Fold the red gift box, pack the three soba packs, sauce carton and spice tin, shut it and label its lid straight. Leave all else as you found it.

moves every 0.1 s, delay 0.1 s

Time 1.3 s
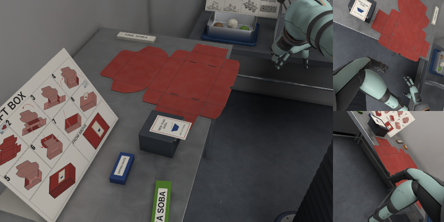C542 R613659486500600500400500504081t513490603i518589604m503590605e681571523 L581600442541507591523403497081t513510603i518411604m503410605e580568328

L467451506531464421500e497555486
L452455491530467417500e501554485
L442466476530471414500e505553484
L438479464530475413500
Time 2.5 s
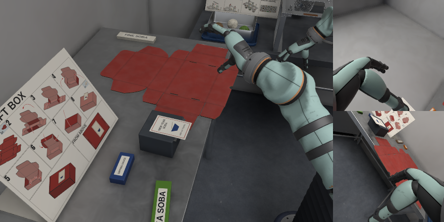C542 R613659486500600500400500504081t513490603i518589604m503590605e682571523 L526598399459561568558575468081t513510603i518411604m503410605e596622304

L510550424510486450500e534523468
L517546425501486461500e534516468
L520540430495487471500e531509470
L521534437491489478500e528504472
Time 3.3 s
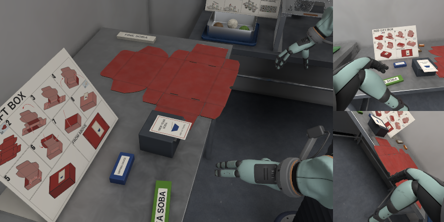C542 R613659485500600500400500504081t513490603i518589604m503590605e681571523 L541631345500579561600498503081t513510603i518411604m503410605e621630282

L507504486496498496500e505498494
L503501494e501498498
L502499498e500499499
L502498499499500500500e499499500
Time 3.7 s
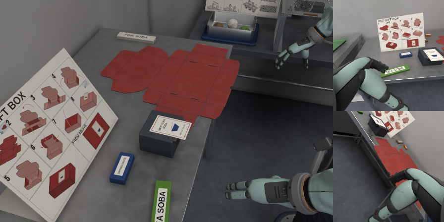C542 R613659485500600500400500504081t513490603i518589604m503590605e681571523 L543634340502582557600493506081t513510603i518411604m503410605e622630281

hold
L501498500
R500498501500501501500
R496497505500503502500
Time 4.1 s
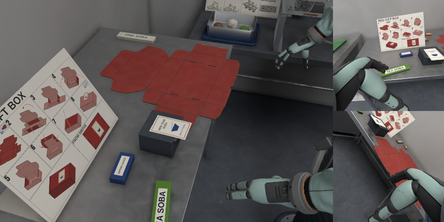C542 R613659486500600500400500504081t513490603i518589604m503590605e682571523 L544633340502583556600493506081t513510603i518411604m503410605e622630281

R491496509501505503500e504507501
R486494514501508504500e507513501
R481492518500511505500e509519501
R477492519498513506500e508525501
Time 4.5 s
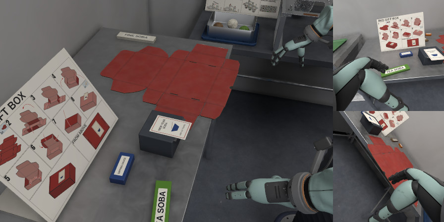C542 R607657491495600501401495514081t513490603i518589604m503590605e684576523 L543633340502583556600493506081t513510603i518411604m503410605e622630281

R474492518496514507500e506530501
R472492515495515507500e503538501
R469492509492515507500e498544499
R465492502489513506500e490548498
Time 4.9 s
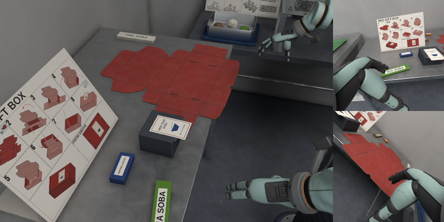C542 R595655498486599496407488536081t513490603i518589604m503590605e685592524 L543634340502583556600493506081t513510603i518411604m503410605e622630281

R461492493487510505500e479549496
R458492482485507504500e470549494
R457490472484504503500e462545491
R457487463484500502500e455540488
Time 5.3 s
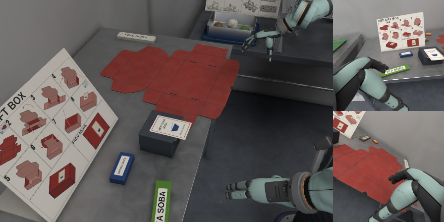C542 R576652492479595478414493551081t513490603i518589604m503590605e672612521 L543634340502583556600493506081t513510603i518411604m503410605e622630281

R458482456485496501500e451533486
R461479451486493501500e449526484
R466477449488491501500e450518483
R472476451491490500500e453512483
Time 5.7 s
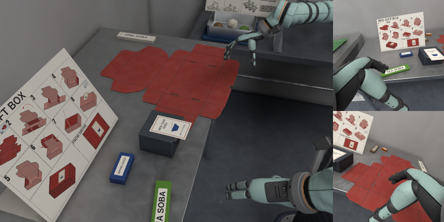C542 R558645472481588456411503545081t513490603i518589604m503590605e649624514 L543634340502583556600493506081t513510603i518411604m503410605e622630281

R479476456493491500500e459507483
R485478463495492501500e467503486
R491483473496493501500e476501489
R495489483498495500500e485501492
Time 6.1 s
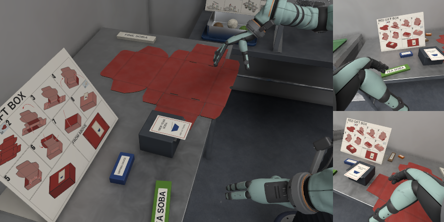C542 R549635454487583446406507533081t513490603i518589604m503590605e634625508 L543634340502583556600493506081t513510603i518411604m503410605e622630281

R498494492e493500496
R501497498
hold
hold
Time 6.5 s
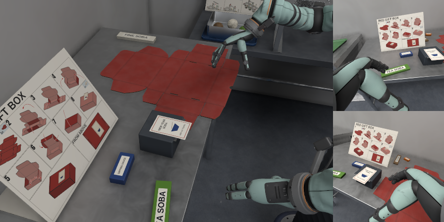C542 R548634450489583445405507530081t513490603i518589604m503590605e632625507 L544634340502583556600493506081t513510603i518411604m503410605e622630281

hold
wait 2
R502497500
hold
hold
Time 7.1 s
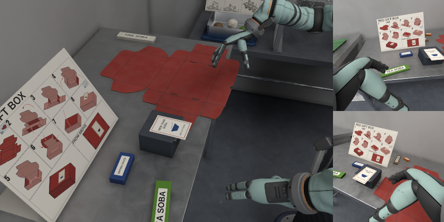C542 R549633450489583445405507530081t513490603i518589604m503590605e632625507 L544633340502583556600493506081t513510603i518411604m503410605e622630281

hold
R501502500e500497505 L501502500e499494492
R500510500e499493512 L500510500e498486479
R500518500e498494516 L500518499e497485475
R500522500e498498515 L501522499500500499500e497488477
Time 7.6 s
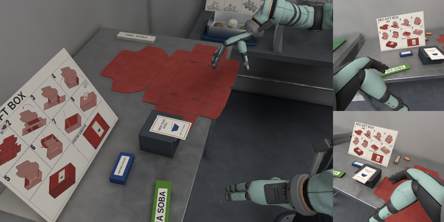C542 R549637450489583445405507530081t513490603i518589604m503590605e632623512 L543637340502583556600493506081t513510603i518411604m503410605e622625274

R501521500499500500500e497500513 L501521500e496490482
R502515501e496499512 L501515500e495491485
R502506500e496494510 L502506500501500501500e496487488
R502499500e497491506 L502498499e498486493
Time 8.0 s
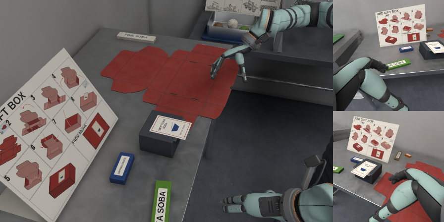C542 R548646450489582444405508530081t513490603i518589604m503590605e631622517 L543646340503583556600492506081t513510603i518411604m503410605e620621267

L502496499
hold
hold
hold
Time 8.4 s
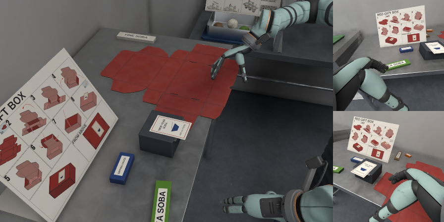C542 R549645450489582444405507530081t513490603i518589604m503590605e631620517 L544646340502582557600493506081t513510603i518411604m503410605e620619266

B502498499
B509492495
B519483489
R498501504500500500500 B528474484
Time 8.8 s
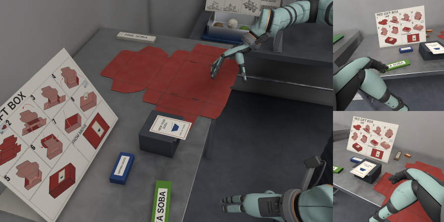C542 R548645453488583445405507531081t513490603i518589604m503590605e629620522 L541645342503582557600493505081t513510603i518411604m503410605e614619271

B535467480
B541461477
B544458475
B544458475
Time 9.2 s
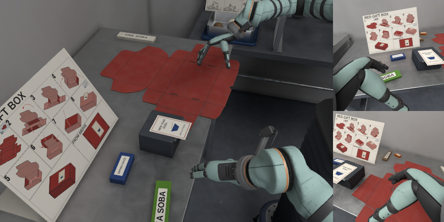C542 R535646478485583446407507537081t513490603i518589604m503590605e622620542 L522646368507582556600493499081t513510603i518411604m503410605e590619292

B543459476
B540462478
B534468480
B526475484
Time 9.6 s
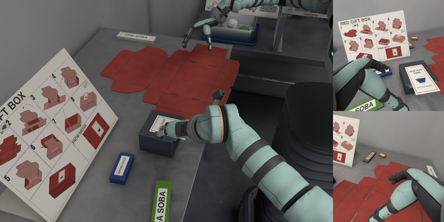C542 R525646506481582447410507543081t513490603i518589604m503590605e616620562 L504646398511582556599493492081t513510603i518411604m503410605e568619315

B518484490
B508493496
hold
hold
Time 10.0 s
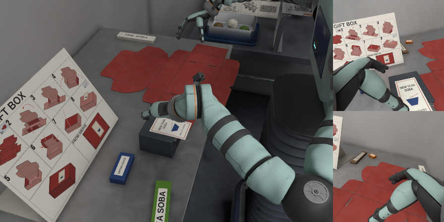C542 R522646516480582447411507545081t513490603i518589604m503590605e615620568 L498646408512582555599493489081t513510603i518411604m503410605e562618321

hold
hold
hold
hold
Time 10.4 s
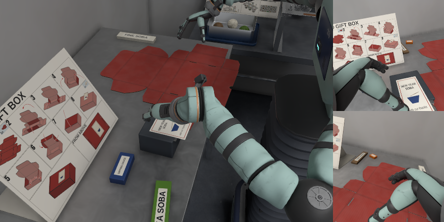C542 R522645515480583447411507546081t513490603i518589604m503590605e615620567 L498646407512582556599493489081t513510603i518411604m503410605e562619322

hold
hold
R506506516500501500500t500505501i500495501m500495500 L499506521500501500500t500495501i500505501m500505500
R510515534500502500500t500510501i500490501m500489500 L496515543500502500500t500490501i500510501m500511500
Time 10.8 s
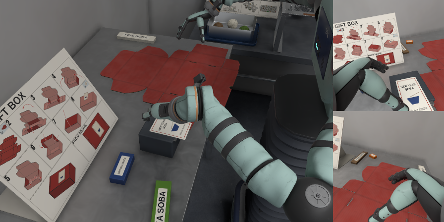C542 R523646516479582447411507546081t513490603i518589604m503589605e617620568 L498646408512582556599493489081t513510603i518411604m503411605e559621324

R512519542t500511501i500488501m500488500 L496517552t500489501i500512501m500512500
R512519542500502500500i500495500m500498500 L496517552500502501500t500488500i500512500m500512500
R513518540t500512501i500494501m500497500 L497517551500502501500t500489500i500511500m500512500
R513517538500502501500t500501500i500499500 L497518550500502501500t500489500i500511500m500512500
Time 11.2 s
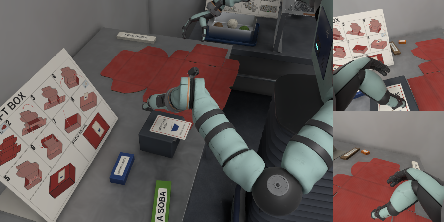C542 R527654534478582448413507548064t513501605i518577606m503580605e630616570 L496655430514582555599493486058t513496605i518426606m504425605e549632341

R512517538500503501500t500502500i500497500m500495500 L496518550500502501500t500488500i500511500m500512500
R512518539501503500500t500498499i500501499m500499500 L496517550500502501500t500490499i500505499m500503499
R512518540501502500500t501517499i500491500m500494500 L496517550t500501500i500502500m500501500
R512517537500502500500t500500499i500500499m500498500 L497516547501501501500t500498500i500502500m500503500
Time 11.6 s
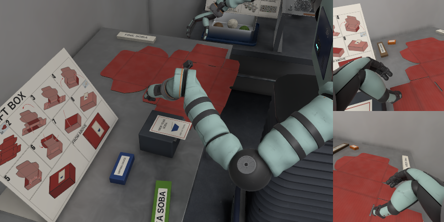C542 R532663552476582449414507551058t513505605i518575606m503576605e637615571 L494663453516583554598493482035t513484604i518437605m504436605e543638361

R508509522t500497500i500501500 L499510529t500491499i500507499m500504500
R503501506 Lt502473493i500517496m500509498
L500499498500500500500t500499500i500501500m500501500
Li500494501
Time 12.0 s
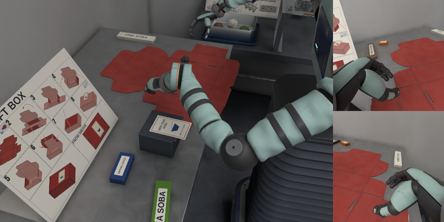C542 R535667560475582448415507552056t513506605i518574606m503574605e638615570 L493667463516582554598493481012t514470602i518448603m504442604e543640368

Lt499513503
hold
hold
L501498499
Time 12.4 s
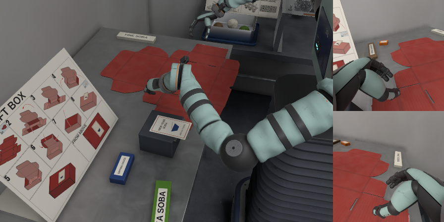C542 R535667560475582449415507552056t513505605i518574606m503574605e638615570 L493667463516582554598493481029t513482605i518439605m504440605e542640368

R501498498 L501497498
L501497498
L501498499
hold
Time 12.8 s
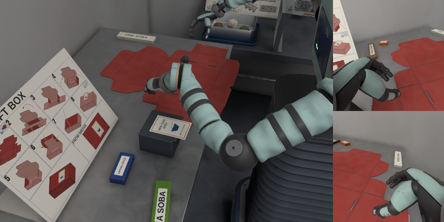C542 R535667560475582449415507552056t513505605i518574606m503574605e638615570 L493667463516582554598493481030t513482605i518439605m504440605e542639368

hold
Re501515496
Re503533491
Re502543486
Re499546482
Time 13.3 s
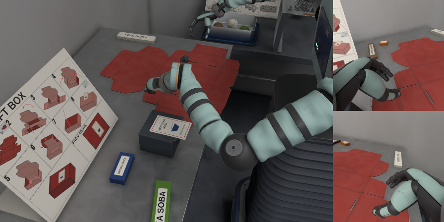C542 R535667560475582448415507552056t513505605i518574606m503574605e640626567 L493667463516582554598493481030t513482605i518439605m504440605e542640368

Re495546478
Re491545474
R500498499501500500500e486542472
R500498498e483537471
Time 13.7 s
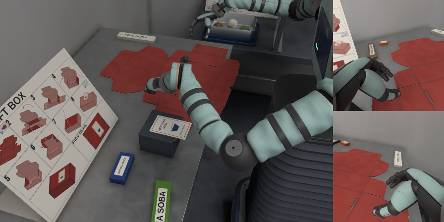C542 R535667560475582448415507552056t513505605i518574606m503574605e637645556 L493666463516582554598493481030t513482605i518439605m504440605e542639368

Re487523481
hold
hold
hold
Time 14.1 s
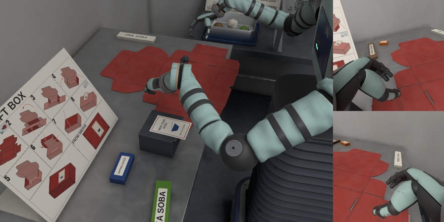C542 R535667560475582449415507552056t513505605i518574606m503574605e634651551 L493667463516582554598493481030t513482605i518439605m504440605e542640368

hold
R499513500 L499513502
R496527501 L497527505
R495529502 L497530506
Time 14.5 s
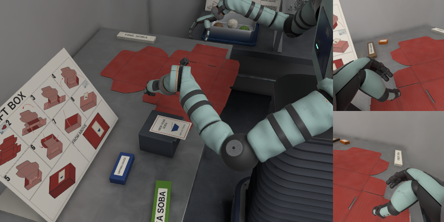C542 R534673560476582449415507552056t513505605i518574606m503574605e633653549 L493673464516582554598493481030t513482605i518439605m504440605e544642370

R497527503 L497527505
R501522502 L501522504500501501500
R504515502501501500500 L504516503
R504507501 L504508501
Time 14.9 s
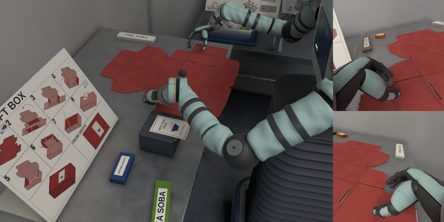C542 R533683562475582449415507552056t513505605i518574606m503574605e633656546 L492683467517583554598493480030t513482605i518439605m504440605e546645374

hold
hold
L500499500
hold
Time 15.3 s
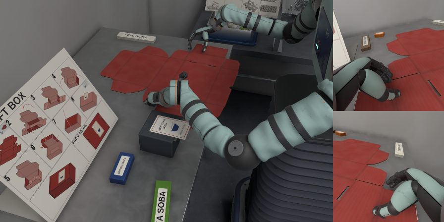C542 R534684562475583449415506552057t513505605i518574606m504574605e633656546 L492684467516583554598494480030t513482605i518439605m504440605e546646374

hold
Rm499500500 Lm500499501
R500500498 L501499500
Lm500498501
hold
Lm499498501
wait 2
R503501496 L506500500
R506501493499499499500m499499501 L512500500501499499500m500498501
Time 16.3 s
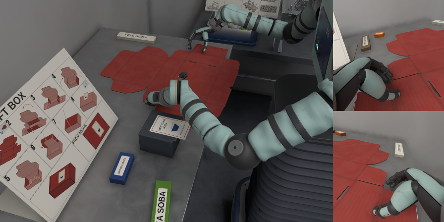C542 R534684562475583450415506553057t513505605i518574606m504574605e633657545 L493684467516583554598494480030t512482605i518439605m503439605e547646374

R514501491 L519500497
R522501491 L525501494
R526502492499499499500 L528501493
R527501492m498496501 L529501493m499501500
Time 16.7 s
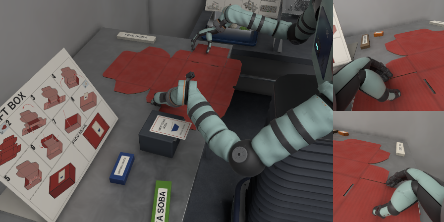C542 R540684559475583449415506552058t513505605i518574606m504576605e642657544 L501684466516582555598494481032t513482605i518439605m504437606e551651370

R526501493m498495501 L528501493
R524502493499499499500e520500494 L526501493500499499500m500502499
R516502495m498495500e512501495 L517501495m500503499
L507500498
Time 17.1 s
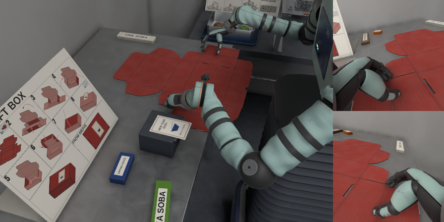C542 R551684556475583449414506551057t513505605i518574606m504575606e650657542 L512684463515582555598494482031t513482605i518439605m504438605e557655365

hold
Rm498496500
R500500499499500499500 L502498500t500497500i500502501m500503501
R494492502498501501500 L506488501500502500500t500494500i500504501m500504501
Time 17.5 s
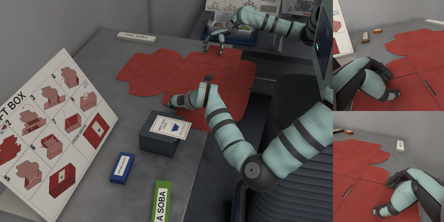C542 R551684556476582449414506551056t513505605i518574606m504573605e650657542 L513684463516582555598493482030t513482605i518439605m503439605e557655365

R486485506497503503500m498498501 L512479503501504500500i500505500m500499500
R476487509495506506500m500502500 L527483503503507500500t500495500i500507500e501498492
R471494511493508509500m501503500 L543493503504510500500t500495500i500507500e510504488
R469498511493509511500 L551499503505512500500t500495500i500506500e515508488
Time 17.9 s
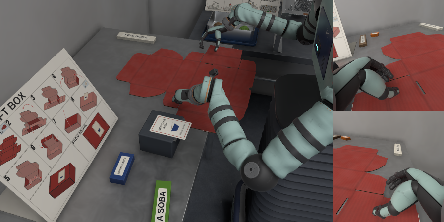C542 R543680559467577445417504555056t513505605i518574606m502572606e643658543 L522678464520581556597494475021t513476605i518446606m503439605e558655362

R468499511493509512500 L552500503505512500500t500495500i500507500
R468500511493509512500m501501500 L551500503505512499500t500495500i500507500
R468500512493510511500 L552500503505512499500t500495500i500507500
R468501512493510511500 L552501503505512499500t500495500i500506499
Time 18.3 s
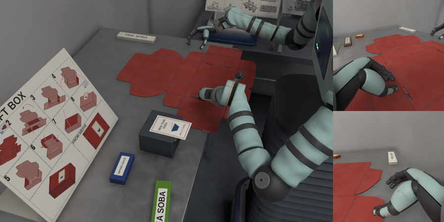C542 R528680565448563442424498566057t513505605i518574606m503574605e631662538 L544678466530577557591496458011t513470605i518454606m503439605e566659359

R469502511494510511500e468506486 L550501503505511500500t500495500
R472507510495509510500e468505485 L541506502505509500500
R476512508495507509500 L530511501503507499500t501489496i499508497m500504499
R486509504497505505500 L516514500501505499500t500497499i500501499m500502500
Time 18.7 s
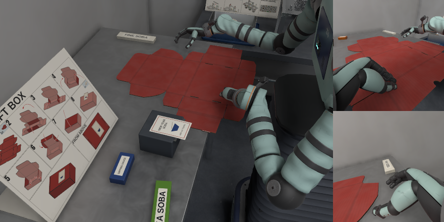C542 R513683570431547444435494575057t513505605i518574606m504574605e617663533 L565681468539573557583500444004t513465605i518458606m503440605e573663357

R496503500 L506516500i500501500m500504501
R500499499 L502516499m500504501
R500499498500499500500 L501515499m500504500
R496499493500492501500 L501509499m500506500
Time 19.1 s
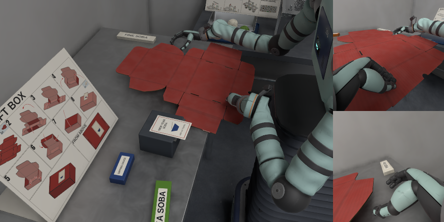C542 R512684570430546445436494577057t513505605i518574606m504574605e616663533 L567688468540572556582499442002t512465605i518457606m504444605e575664356

R491500487500486501500 Lm500505500
R489500484500483501500 L500500499m500505500
R489499482499482501500 Lm500505500
R489498480499485501500 Lm500505500
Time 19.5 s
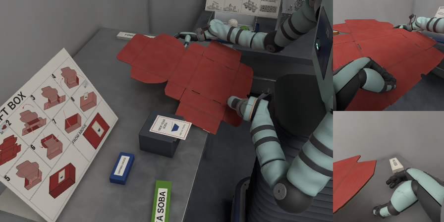C542 R508685564442544431422493562057t513505605i518574606m504574605e607659536 L567689468540572556582499442000t512465605i518457606m504451605e576664356

R489499478499488501500 Lm500504500
R489499476499490500500 Lm500504501
R489499477499492500500 L501497499t501495499i499504499m500501500
R494499486 L501488499e494497500
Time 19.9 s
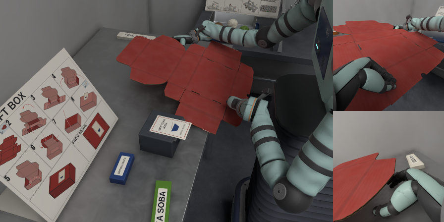C542 R503685555455542421412493547057t513505605i518574606m504574605e600656535 L567689468540572556582499442000t512465605i518457606m504456605e576664356

R499499495500498500500 L499479501e491497502
R501499498 L494475509499497502500e492501513
Rm499499500 L487476518498493505500e494505526
L479484528496490507500
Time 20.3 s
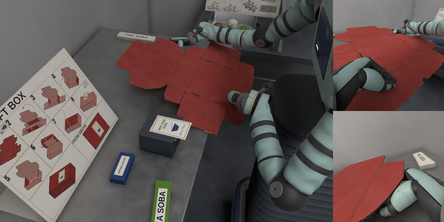C542 R502685552457542420411493544057t513505605i518574606m504575605e599655535 L564681471537574556584500445000t512464605i517457606m504455605e573664362

L474492536495488508500
L471494539495486510500
Rm498499500 L470495539494486511500
L471496539494486510500e499495554
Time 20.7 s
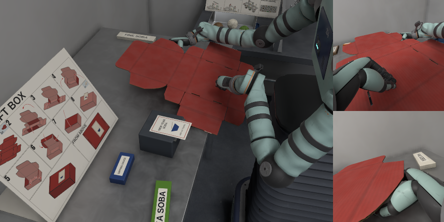C542 R502685552457542420411493544057t513505605i518574606m504574605e599655535 L552678486517582555592508461000t512464605i517457606m504455605e573666384

L473497537495487509500e497491550
Ri500499500 L481503525497490507500i500503499e499493533
L490511512498494505500
Ri500499500 L496514504
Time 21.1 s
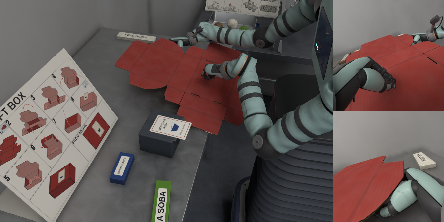C542 R502685552457541420411492544056t513505605i518574606m504574605e599656535 L541680500499586551596516475000t512464605i518457606m504455605e572664399

Ri500500499 L500514500
L501514499t501496498
L501515499
L501513499
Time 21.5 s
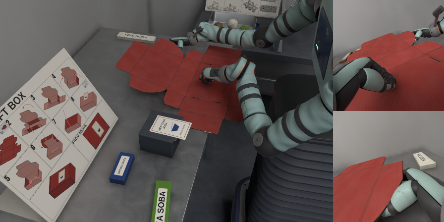C542 R502685552457542420411492544057t512505605i518573605m504575605e599655535 L540684500496586551595518476000t512464604i518457606m504455604e573664399

R500499500i500500501m498498500
Lt502483492i499513494m500506499
Rm498497499 Lt505470482i497523487m500510496
R500497500500501498500 Lt507463475i495526484m500513495
